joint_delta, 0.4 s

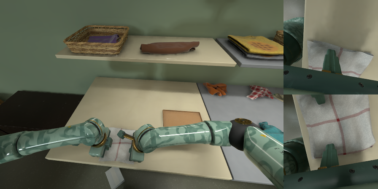R joints 63 13 -100 107 68 -77 32, 308 74 837, 7 35 -93, 100 0 7, 0. L joints 39 51 -71 128 76 -105 15, 309 198 835, 8 0 -100, 100 0 8, 0. Torso joints 367. Base. Head 6 46. Camera 136 8 1405, 69 7 -72, 10 -99 0

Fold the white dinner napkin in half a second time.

R501499499500504498502501 L500501499501502499501500 B500500500
